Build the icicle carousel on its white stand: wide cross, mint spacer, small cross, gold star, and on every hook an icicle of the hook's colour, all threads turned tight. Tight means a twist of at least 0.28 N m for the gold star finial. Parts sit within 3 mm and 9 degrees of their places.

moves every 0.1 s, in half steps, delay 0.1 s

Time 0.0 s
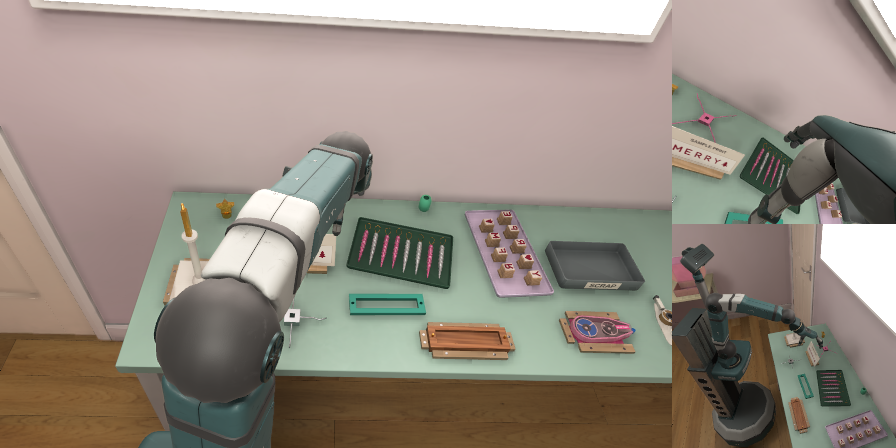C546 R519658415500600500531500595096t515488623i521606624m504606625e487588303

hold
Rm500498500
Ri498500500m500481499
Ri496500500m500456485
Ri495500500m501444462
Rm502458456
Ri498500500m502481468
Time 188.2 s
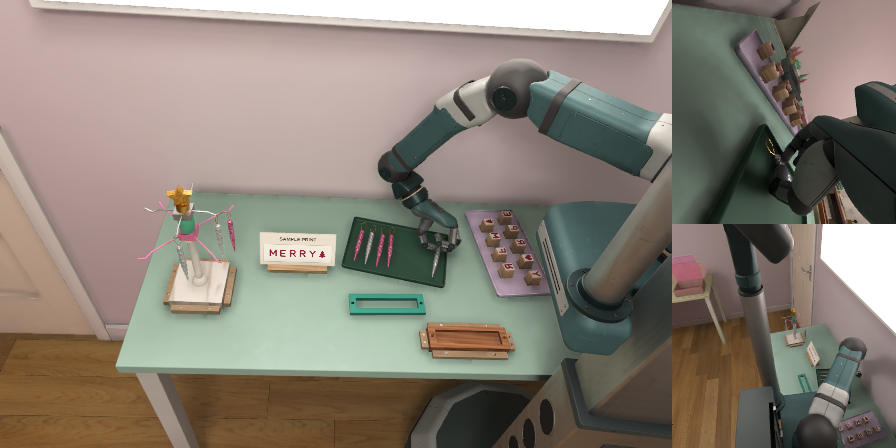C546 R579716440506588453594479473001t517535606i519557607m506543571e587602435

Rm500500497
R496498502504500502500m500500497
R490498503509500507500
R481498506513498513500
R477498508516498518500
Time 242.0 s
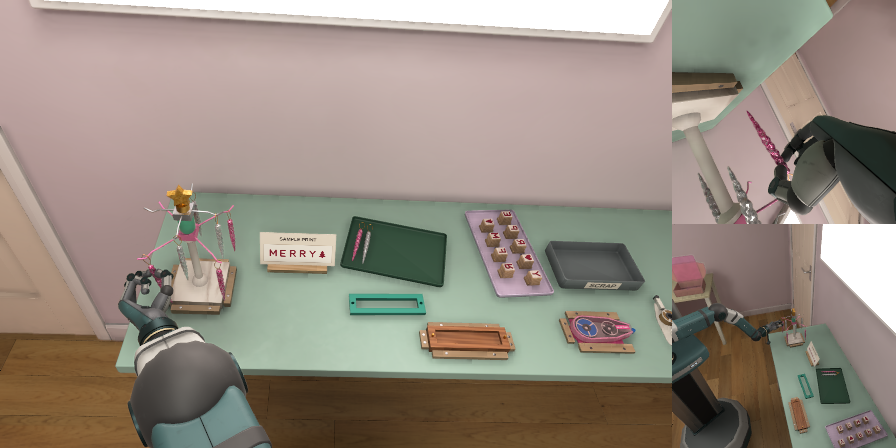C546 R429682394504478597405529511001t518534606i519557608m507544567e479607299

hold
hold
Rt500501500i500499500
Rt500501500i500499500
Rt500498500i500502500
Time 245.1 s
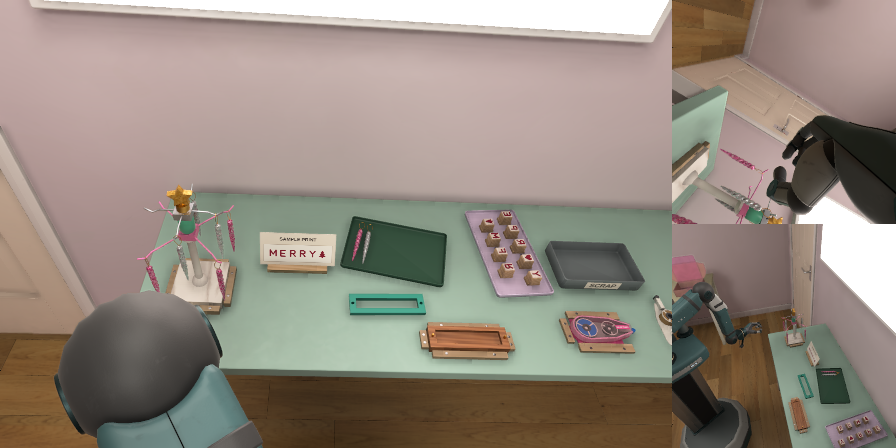C546 R442676354501520598400493503006t518532606i518562608m506543574e478576292

B519500504
B525500505
B531500506
B536500507
B542500508
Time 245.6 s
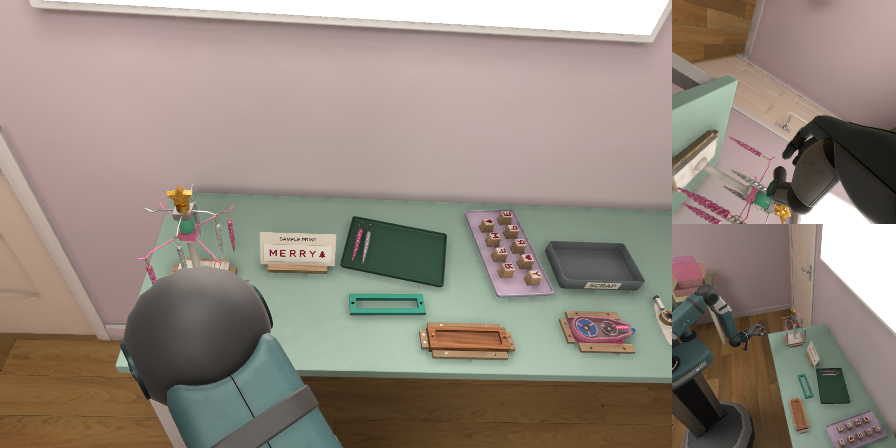C546 R451676361500520598400493501006t518532606i518562608m506543574e489576299

B547500508
B552501509
B556501510
B560501509
B563500508
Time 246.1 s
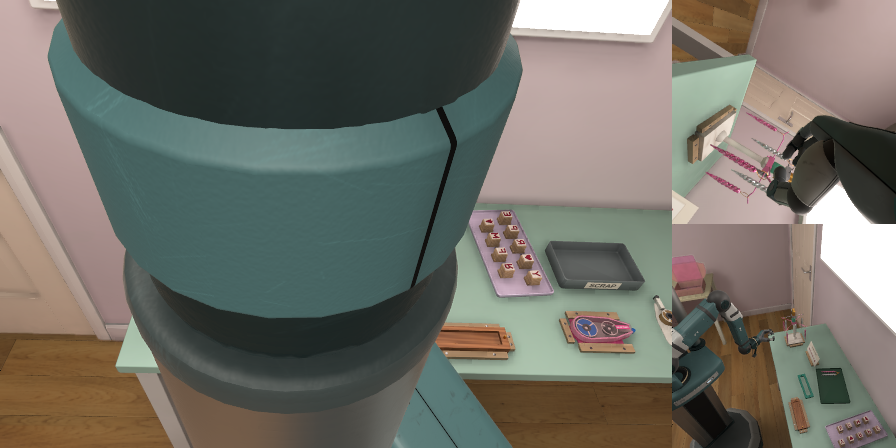C546 R470676375496520598400493498006t518532606i518562608m506543574e510576315

B566501510
B569501512
B571501512
B572501510
B573501511
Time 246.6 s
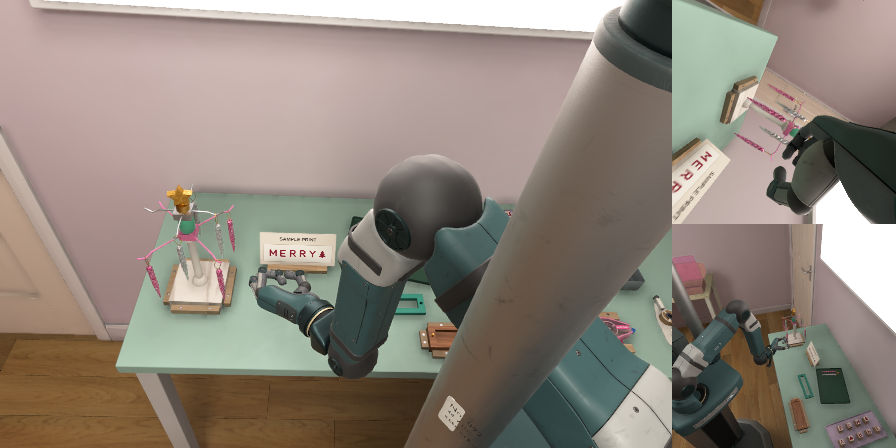C546 R494676396492520598400493493006t518532606i518562608m506543574e536576337

B573501511
R500500500 B573501512
B572501511
B571501511
B568501510
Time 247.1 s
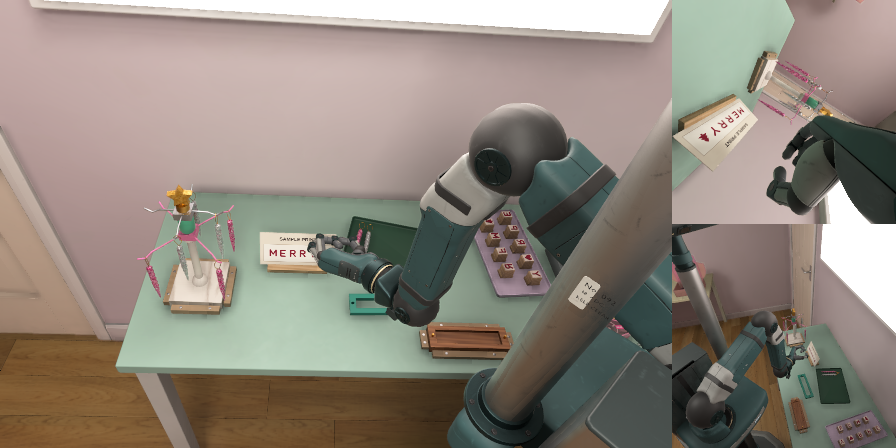C546 R518676418488520597401492489006t518532606i518562608m506543574e563576361

B565501510
B563500509
B559500509
B555501510
B551501510
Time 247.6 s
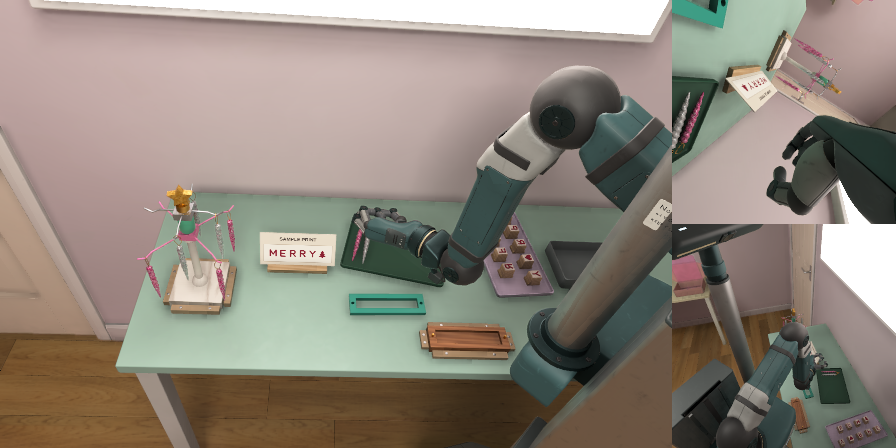C546 R538676438484520597401492485006t518532606i518562608m506543574e585576383

B546500506
B541500505
B535500506
B529500506
B523500504
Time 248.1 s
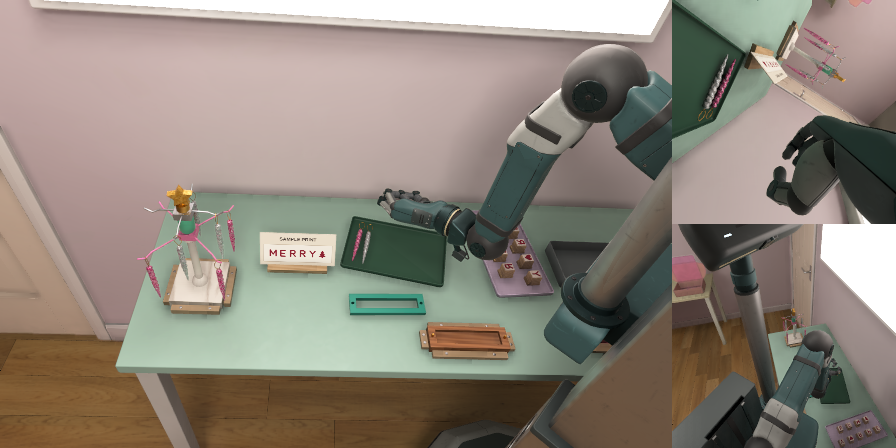C546 R550676451482520596402492483006t518532606i518562608m506543574e598576397

B518500503
B511500502
hold
hold
hold
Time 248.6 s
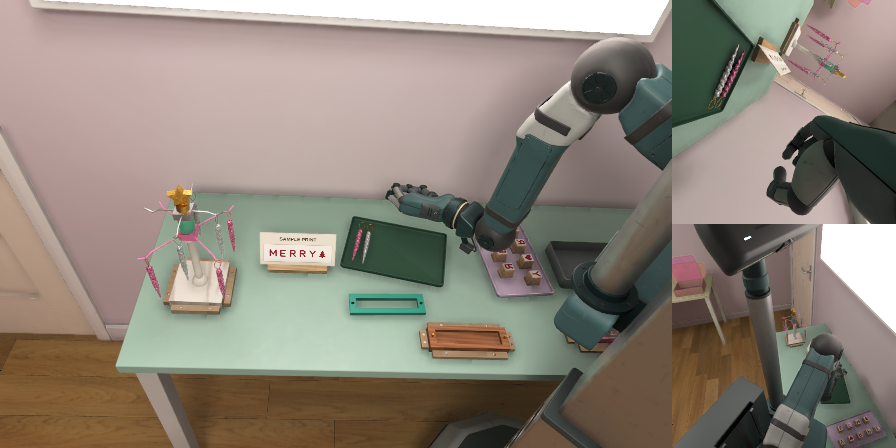C546 R553676453481520596402493482006t518532606i518562608m506543574e601576400

hold
hold
hold
R496506500492500501500
R490516499482502504500
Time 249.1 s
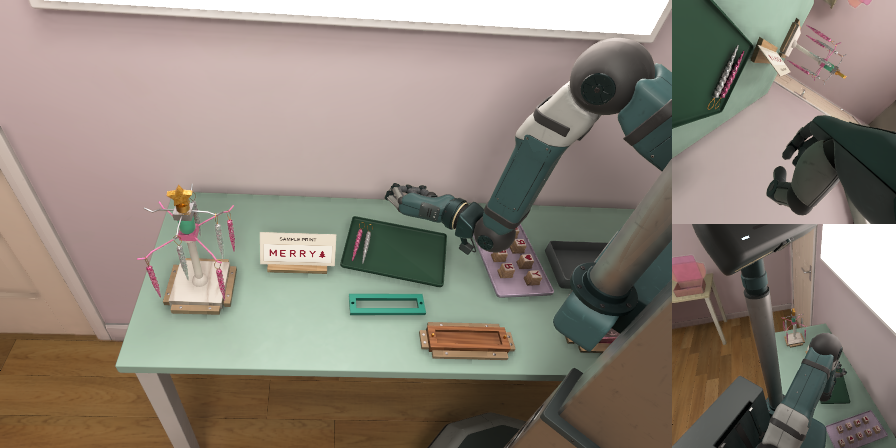C546 R553677453481522596402492483006t518532606i518562608m506543574e601576400

R484524501471502505500
R480528500465504505500
R480528498463506505500
R478530498463506507500
R474530498461508506500
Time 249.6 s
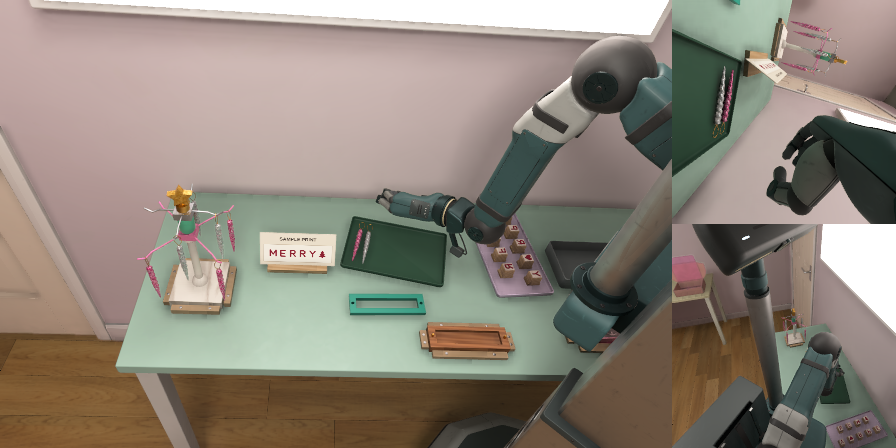C546 R548686453483549586402482491006t518532606i518562608m506543574e601576399

R474528500461510504500
R474524500464510503500
R472524497464510503500
R472526495463512505500
R476530496466514503500
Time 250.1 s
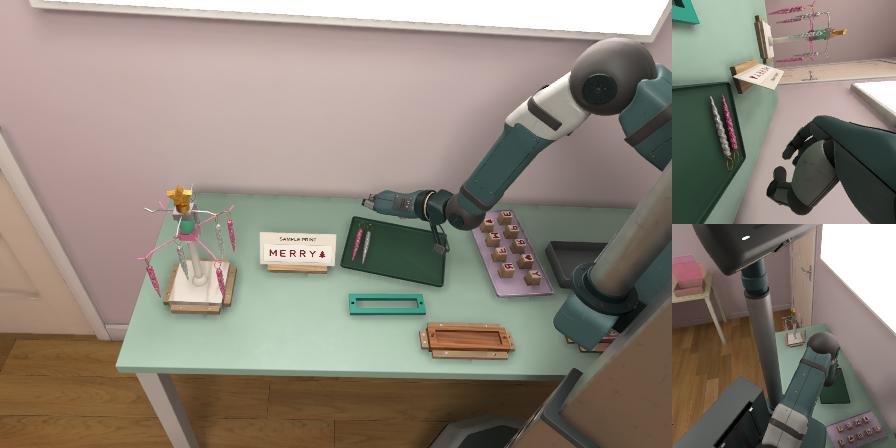C546 R541694452489575565403478508006t518532606i518562608m506543574e600576398

R482546496474510502500
R486560497482508502500
R492556497490504501500
R498542498
R500522496
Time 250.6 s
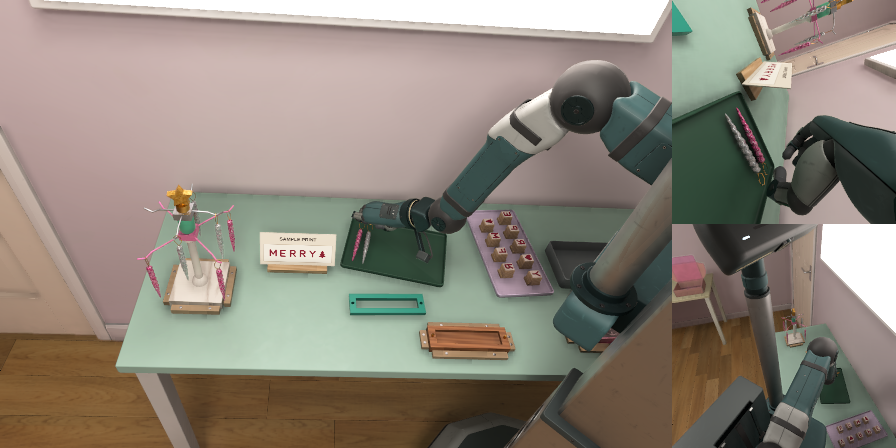C546 R538708452492584553404480518006t518532606i518562608m506543574e597586400

R500506498
hold
hold
hold
R518486504498504500500
R539470508498508502500
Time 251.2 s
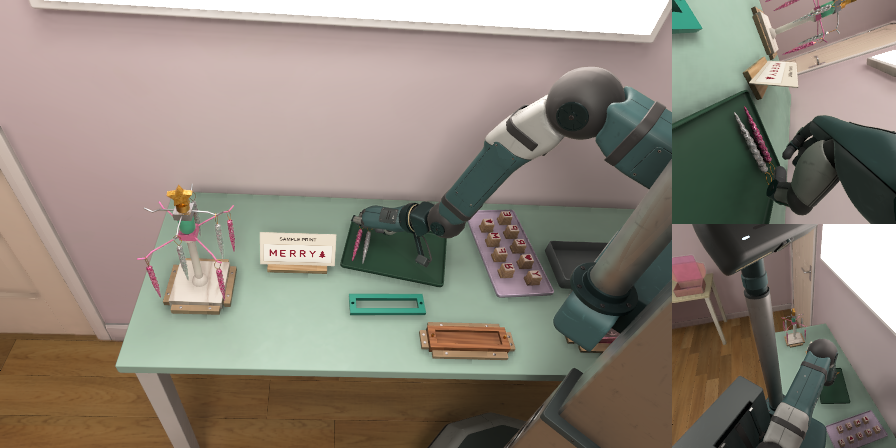C546 R539708452492584553404480519006t518532606i518562608m506543574e597585400

R561452514496512502500
R577442517496516502500
R587436520494518501500
R590436522494518501500
R588436522496518502500
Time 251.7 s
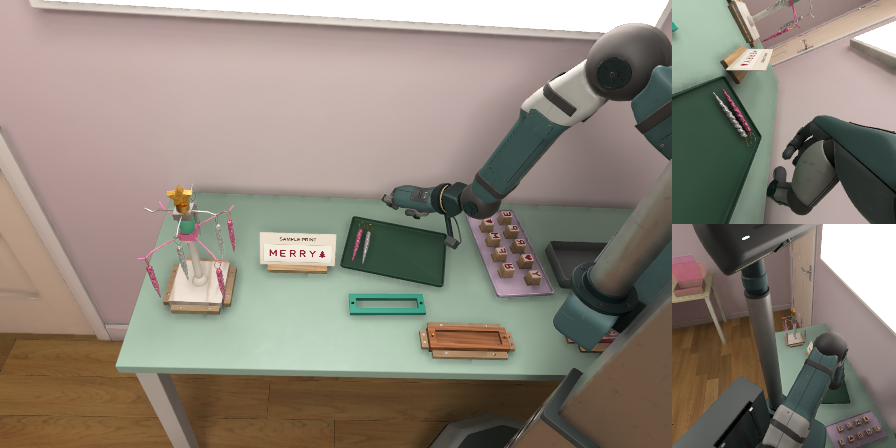C546 R559692456498587550408479533006t518532606i518562608m506543574e608568402

R583440520496518502500
R567452516496514502500
R549468513496510500500
R527484509498506500500
hold
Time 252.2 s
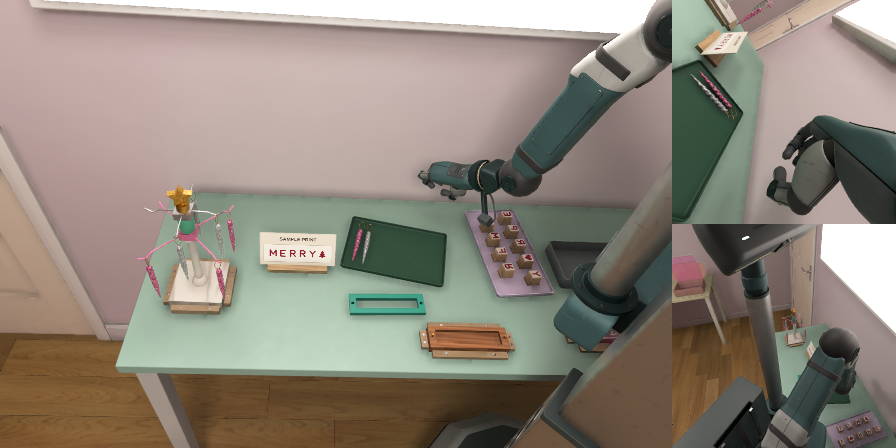C546 R574682459503588547413479544006t518532606i518562608m506543574e618557401

hold
hold
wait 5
B501500504
B504500515
B508500531
